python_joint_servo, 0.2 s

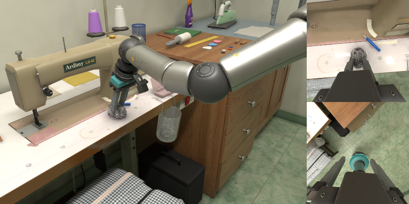R joints 112 7 -92 79 -69 95 -107, 396 61 321, 0 0 -100, 0 -100 0, 80. L joints -22 60 40 75 55 -74 12, 267 664 79, 27 25 -93, 71 -71 2, 24. Torso joints 181. Camera -506 598 502, 88 -6 -47, -8 -100 -1
right.servo_j([1.951, 0.120, -1.597, 1.378, -1.203, 1.661, -1.872])
right.gripper.move(0.080)
left.servo_j([-0.376, 1.045, 0.698, 1.302, 0.964, -1.299, 0.217])
left.gripper.move(0.024)
torso.move(0.181)

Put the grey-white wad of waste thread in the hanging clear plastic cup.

right.servo_j([1.951, 0.121, -1.597, 1.379, -1.203, 1.661, -1.872])
left.servo_j([-0.384, 1.047, 0.711, 1.322, 0.963, -1.315, 0.228])
left.gripper.move(0.023)
